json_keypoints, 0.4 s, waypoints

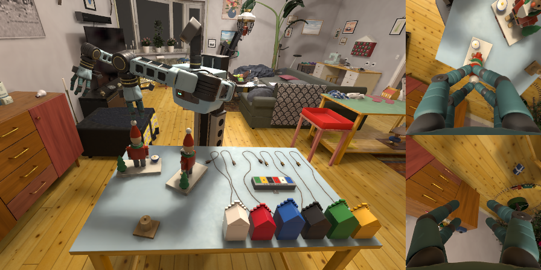R 552 -386 302, 45 -12 -88, 3 99 -12, 46, tips 19 -31 131, 19 31 131, -19 31 131, -19 -32 131. L 475 70 287, -9 -3 -100, 32 95 -6, 0, tips 18 5 132, 19 -9 131, -19 -6 131, -19 10 131. Base. Camera 826 743 607, -66 -56 -49, -67 74 5
{"right": {"points": [498.1, -371.6, 408.4, 551.5, -419.0, 306.5, 553.4, -353.4, 298.4], "thumb": [19.1, -31.4, 130.8], "index": [18.6, 31.0, 130.8], "middle": [-18.6, 31.4, 130.9], "ring": [-18.6, -31.6, 131.0]}, "left": {"points": [486.0, 73.4, 406.1, 478.2, 79.5, 286.1, 471.7, 60.6, 287.2], "thumb": [18.1, 5.2, 131.6], "index": [18.6, -9.2, 131.1], "middle": [-18.6, -6.1, 131.1], "ring": [-18.6, 9.8, 130.7]}, "base": [0.0, 0.0, 0.000]}

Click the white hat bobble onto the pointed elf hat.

{"right": {"points": [498.1, -371.6, 408.4, 551.5, -419.2, 306.5, 553.4, -353.3, 298.4], "index": [18.6, 31.1, 130.8], "middle": [-18.6, 31.1, 130.9], "ring": [-18.6, -31.6, 130.9]}, "left": {"points": [485.7, 73.2, 393.4, 477.8, 79.2, 273.4, 471.4, 60.3, 274.6], "thumb": [18.1, 2.3, 130.3], "index": [18.6, -3.8, 129.7], "middle": [-18.6, -1.5, 129.8], "ring": [-18.6, 4.6, 130.2]}}
